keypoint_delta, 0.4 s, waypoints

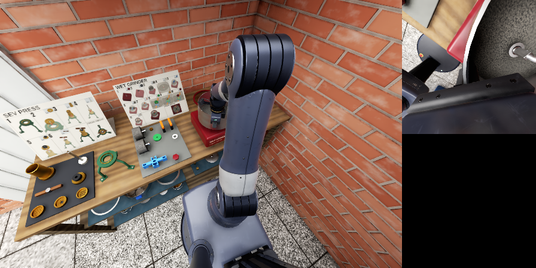R 76 584 479, -1 100 0, 14 0 99, 3. Base. Camera 757, 0 81 58, 100 0 0

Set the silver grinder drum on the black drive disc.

R499500495503501523501499513 B500500500
